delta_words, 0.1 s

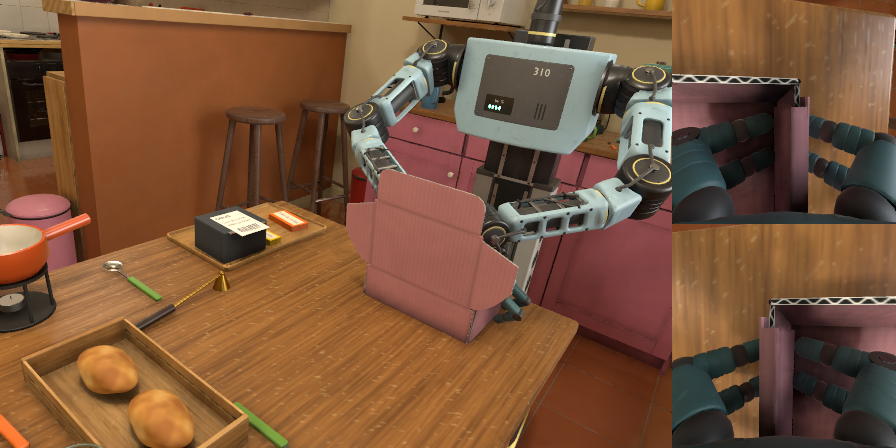R 182 514 953, 10 92 38, 79 16 -59, 16, tips 19 -16 109, 19 16 109, -19 15 110, -19 -16 109. L 366 514 808, 34 92 18, 77 -16 -62, 16, tips 19 16 109, 19 -16 109, -19 -15 110, -19 16 110. Base. Camera 521, 4 39 92, 100 -10 0

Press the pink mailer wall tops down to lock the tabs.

R left 4 down 16 away 4 tipaway 3 cw 1 tipright 3t500500500i500500500m500508506r500500500 L right 5 down 15 near 4 tipaway 3 ccw 1 tipright 2 open 1t500500500i500500499m500498502r500500500 B500500500
